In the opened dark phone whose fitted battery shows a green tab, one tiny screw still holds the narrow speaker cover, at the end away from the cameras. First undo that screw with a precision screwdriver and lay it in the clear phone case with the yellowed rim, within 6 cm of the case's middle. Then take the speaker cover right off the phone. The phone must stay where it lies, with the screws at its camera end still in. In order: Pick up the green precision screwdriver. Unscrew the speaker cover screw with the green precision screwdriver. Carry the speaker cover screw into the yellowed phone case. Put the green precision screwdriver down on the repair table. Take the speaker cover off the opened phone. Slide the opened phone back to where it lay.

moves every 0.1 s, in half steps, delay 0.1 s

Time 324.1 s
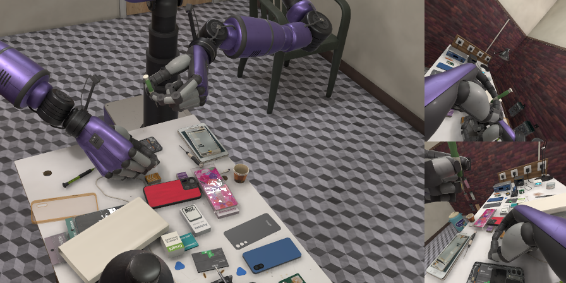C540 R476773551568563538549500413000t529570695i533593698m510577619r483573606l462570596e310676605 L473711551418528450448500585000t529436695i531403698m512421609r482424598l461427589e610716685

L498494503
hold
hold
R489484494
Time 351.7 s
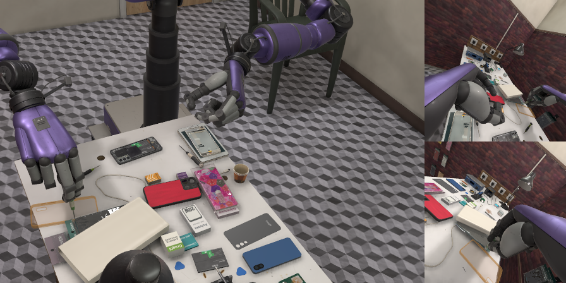C540 R424756495515597481554476420000t526570717i541591718m511596719r483575598l461574589e301664614 L505739569421538452448500586010t530444695i530391698m511424630r483430615l463432604e637720712

hold
hold
hold
hold
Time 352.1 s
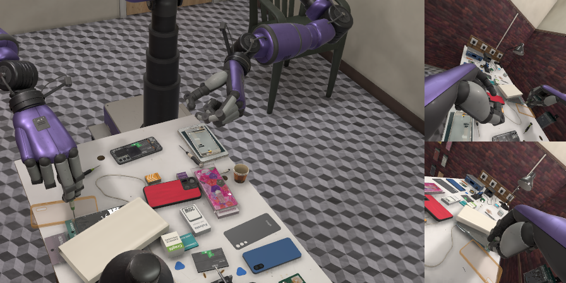C540 R424756495515597481554476420000t526570717i541591718m511596719r483575598l461574589e301664614 L505739569421538452448500586010t530444695i530391698m511424630r483430615l463432604e637720712

hold
hold
hold
hold
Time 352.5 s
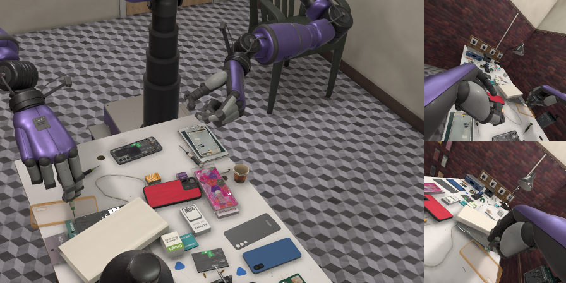C540 R424756495515597481554476420000t526570717i541591718m511596719r483575598l461574589e301664614 L505739569421538452448500586010t530444695i530391698m511424630r483430615l463432604e637720712

hold
hold
hold
hold
